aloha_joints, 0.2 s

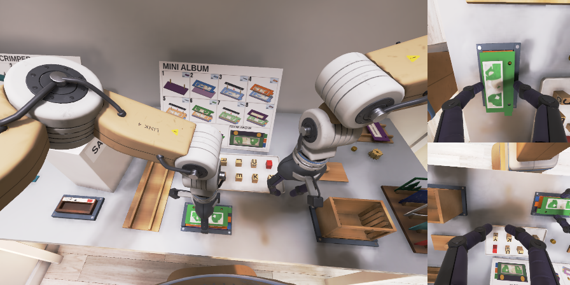R joints 107 26 -113 127 -69 3 104, 299 -198 152, 0 0 -100, 10 100 0, 22, tips 0 -20 147, 0 19 147. L joints 90 -15 -121 87 -59 1 6, 294 4 39, 0 -1 -100, 99 -11 0, 52, tips 0 34 146, 0 -34 147. Torso joints 609. Base. Camera 93 -6 613, 63 -3 -77, -5 -100 0
[1.575, -0.262, -2.108, 1.525, -1.024, 0.016, 0.109, 0.41, 0.000, 0.034, 0.146, 0.000, -0.034, 0.147, 1.860, 0.455, -1.967, 2.212, -1.205, 0.046, 1.815, 0.17, 0.000, -0.020, 0.147, 0.000, 0.019, 0.147, 0.609, 0.000, 0.000, 0.000]

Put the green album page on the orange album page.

[1.569, -0.264, -2.113, 1.518, -1.021, 0.013, 0.106, 0.29, 0.000, 0.030, 0.146, 0.000, -0.027, 0.146, 1.860, 0.455, -1.967, 2.212, -1.205, 0.046, 1.815, 0.17, 0.000, -0.020, 0.147, 0.000, 0.019, 0.147, 0.609, 0.000, 0.000, 0.000]
